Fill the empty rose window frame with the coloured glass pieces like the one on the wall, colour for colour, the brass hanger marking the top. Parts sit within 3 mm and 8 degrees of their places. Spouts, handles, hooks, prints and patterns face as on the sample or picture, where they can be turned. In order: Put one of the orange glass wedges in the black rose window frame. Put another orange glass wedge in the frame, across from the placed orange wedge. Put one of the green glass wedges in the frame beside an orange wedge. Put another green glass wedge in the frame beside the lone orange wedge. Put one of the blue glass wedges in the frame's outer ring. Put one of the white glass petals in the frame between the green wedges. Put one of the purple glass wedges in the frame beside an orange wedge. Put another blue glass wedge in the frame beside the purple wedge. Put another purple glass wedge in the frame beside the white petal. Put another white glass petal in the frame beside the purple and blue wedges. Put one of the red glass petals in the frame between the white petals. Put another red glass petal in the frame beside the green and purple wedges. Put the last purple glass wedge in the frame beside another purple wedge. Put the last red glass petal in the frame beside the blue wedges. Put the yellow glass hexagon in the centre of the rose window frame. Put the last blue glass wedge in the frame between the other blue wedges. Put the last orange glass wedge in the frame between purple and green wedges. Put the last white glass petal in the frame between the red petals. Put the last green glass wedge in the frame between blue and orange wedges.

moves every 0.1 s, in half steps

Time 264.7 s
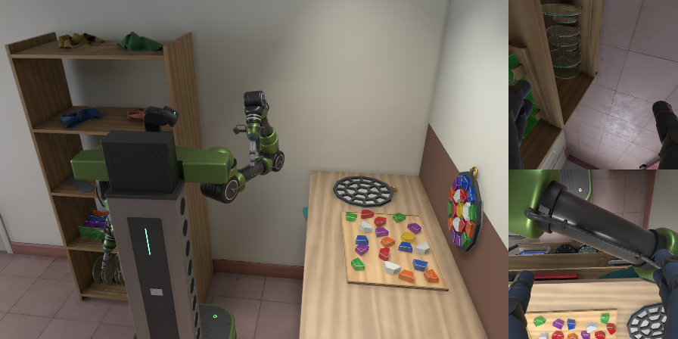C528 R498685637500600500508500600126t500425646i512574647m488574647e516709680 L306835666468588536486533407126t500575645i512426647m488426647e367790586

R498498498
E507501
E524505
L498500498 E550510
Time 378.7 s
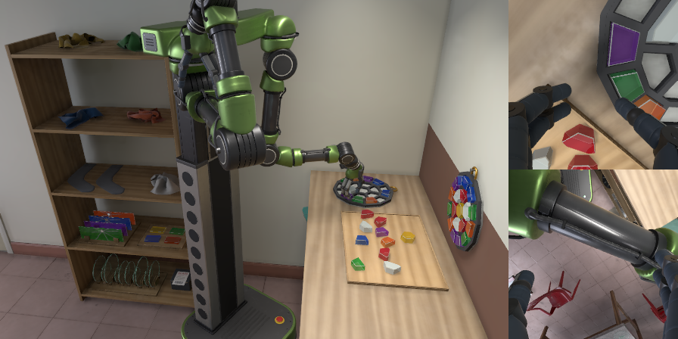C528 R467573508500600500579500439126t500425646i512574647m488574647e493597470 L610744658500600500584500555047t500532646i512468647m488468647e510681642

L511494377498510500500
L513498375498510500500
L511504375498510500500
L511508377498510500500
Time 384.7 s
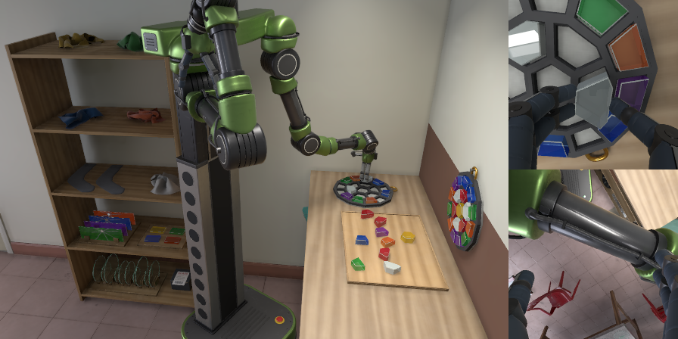C528 R468573508500600500579500439126t500425646i512574647m488574647e493597470 L637748708500600500541500591033t500525645i512475647m488475647e553677657

L500532502
L498532500t500493498i500506498m500507498
L498524500t500498500i500502500m500502500
L496516501t500501500i500499500m500499500
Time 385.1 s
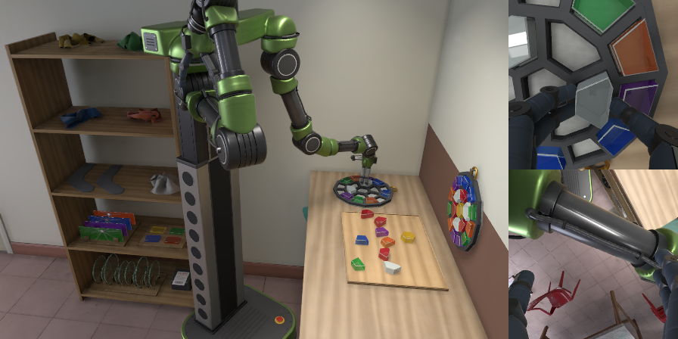C528 R468573508500600500579500439126t500425646i512574647m488574647e493597469 L637754708499600500541500591033t500525645i512475647m488475647e554676657

L498506498t500502500i500498500m500498500
Lt500503500i500497500m500497500
hold
L498498498t500503500
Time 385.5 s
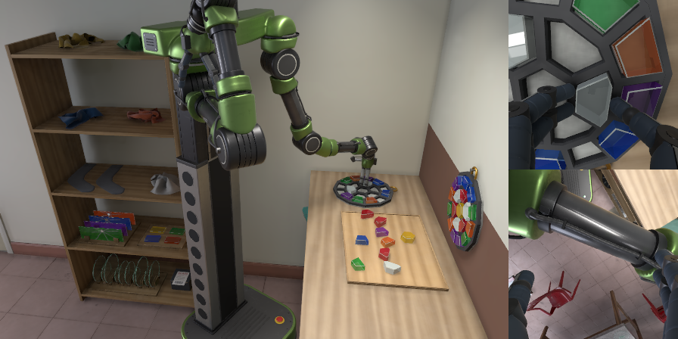C528 R468573508500600500579500439126t500425646i512574647m488574647e493597469 L637755707500600500541500591038t500527645i512472647m488472647e554676657

Lt500503500
Lt500503500
Lt500503500
L498496502
L498478502
L498460500t500506501i500497500m500497500
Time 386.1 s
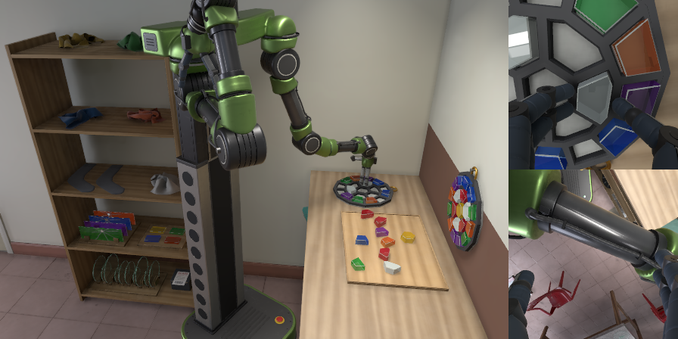C528 R468573508500600500579500439126t500425646i512574647m488574647e493597470 L637753707500600500541500591042t500530645i512471647m488471647e554676657

L497456480500506500500
L493464455500512500500t500502500
L490472425498520500500
L487478405498526500500
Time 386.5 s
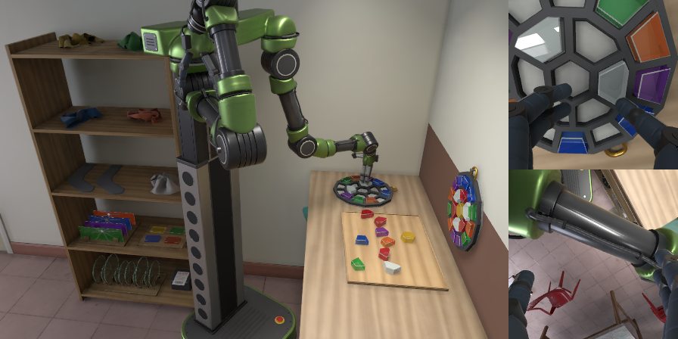C528 R468573508500600500579500439126t500425646i512574647m488574647e493597470 L636747698500600500548500588047t500533645i512469647m488469647e549678653

L487484389500532500500
L487488377500536500500
L486492371500540500500
L485494369498542500500
